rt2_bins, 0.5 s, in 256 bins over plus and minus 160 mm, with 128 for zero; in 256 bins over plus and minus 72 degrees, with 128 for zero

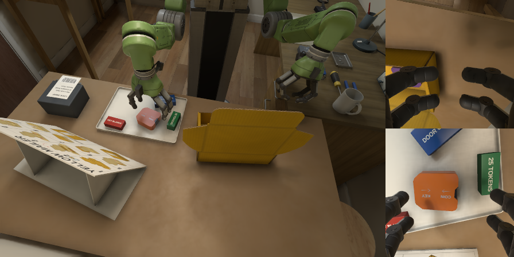R 457 -283 91, 1 1 -100, 42 91 1, 99, tips 18 -57 147, 18 57 147, -18 57 147, -18 -57 147. L 442 197 131, 25 -18 -95, 9 98 -17, 24, tips 18 20 130, 18 -20 130, -18 -19 130, -18 20 131. Base. Camera 920 -183 642, -56 6 -82, 3 100 6

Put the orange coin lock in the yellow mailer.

0 123 118 125 128 128 126 55 128 128 128 128 128 128 128 128 128 128 128 128 128 128 128 128 128 128 207 128 128 128 128 128 128 128 128 128 128 128 128 128 128 128
